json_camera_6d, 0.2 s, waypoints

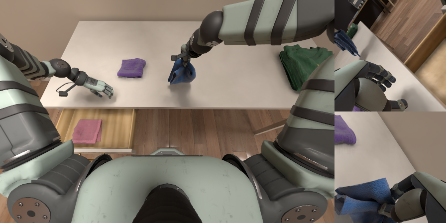R 77 -224 556, 0 40 91, -16 -90 40, 3, tips 11 27 105, 19 41 105, 5 43 106, -10 36 100. L -320 -80 619, 0 41 91, -100 -3 2, 34, tips 13 -16 104, 17 -63 105, 4 -63 105, -10 -63 102. Base. Head 0 66. Camera 1397, 0 -40 -91
{"right": {"position": [0.077, -0.224, 0.556], "rotation": [-0.987, 0.146, -0.067, -0.160, -0.903, 0.399], "gripper": 0.003, "thumb": [0.011, 0.027, 0.105], "index": [0.019, 0.041, 0.105], "middle": [0.005, 0.043, 0.106], "ring": [-0.010, 0.036, 0.100]}, "left": {"position": [-0.320, -0.080, 0.619], "rotation": [-0.037, 0.912, -0.409, -0.999, -0.034, 0.015], "gripper": 0.034, "thumb": [0.013, -0.016, 0.104], "index": [0.017, -0.063, 0.105], "middle": [0.004, -0.063, 0.105], "ring": [-0.010, -0.063, 0.102]}, "base": [0.000, 0.000, 0.000], "head": [-0.001, 1.150]}

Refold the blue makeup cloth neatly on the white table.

{"right": {"position": [0.047, -0.262, 0.577], "rotation": [-0.995, 0.089, -0.039, -0.097, -0.912, 0.399], "gripper": 0.000, "thumb": [0.017, 0.063, 0.087], "index": [0.014, 0.020, 0.093], "middle": [0.004, 0.031, 0.100], "ring": [-0.010, 0.035, 0.100]}, "left": {"position": [-0.319, -0.080, 0.619], "rotation": [-0.037, 0.912, -0.409, -0.999, -0.035, 0.015], "gripper": 0.035, "thumb": [0.012, -0.015, 0.104], "index": [0.018, -0.063, 0.105], "middle": [0.004, -0.063, 0.105], "ring": [-0.010, -0.063, 0.102]}, "base": [0.000, 0.000, 0.000], "head": [-0.001, 1.150]}
